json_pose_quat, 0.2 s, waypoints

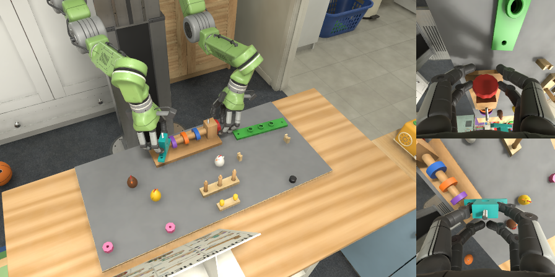R 495 -101 122, 11 15 -98, 84 -55 1, 31, tips 18 -23 147, 18 23 147, -18 8 142, -18 -9 142. L 451 143 52, 5 -32 -94, 100 -3 7, 36, tips 18 26 147, 18 -26 146, -18 -30 147, -18 30 147. Base. Camera 1131 -249 869, -59 30 -75, 43 90 2
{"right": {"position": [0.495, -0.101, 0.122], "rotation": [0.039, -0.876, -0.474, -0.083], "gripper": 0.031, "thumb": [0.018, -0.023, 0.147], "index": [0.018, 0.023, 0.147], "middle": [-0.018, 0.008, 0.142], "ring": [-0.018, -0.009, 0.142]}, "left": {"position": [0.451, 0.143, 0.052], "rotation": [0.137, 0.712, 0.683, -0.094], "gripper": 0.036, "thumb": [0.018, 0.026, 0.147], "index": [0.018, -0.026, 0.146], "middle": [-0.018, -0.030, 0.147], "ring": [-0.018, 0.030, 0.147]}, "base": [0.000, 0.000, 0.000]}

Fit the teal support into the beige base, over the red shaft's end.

{"right": {"position": [0.476, -0.122, 0.118], "rotation": [0.051, -0.807, -0.584, -0.073], "gripper": 0.016, "thumb": [0.018, -0.010, 0.143], "index": [0.019, 0.004, 0.141], "middle": [-0.018, 0.005, 0.141], "ring": [-0.018, -0.006, 0.141]}, "left": {"index": [0.018, -0.026, 0.147], "middle": [-0.018, 0.010, 0.130], "ring": [-0.018, -0.010, 0.130]}}
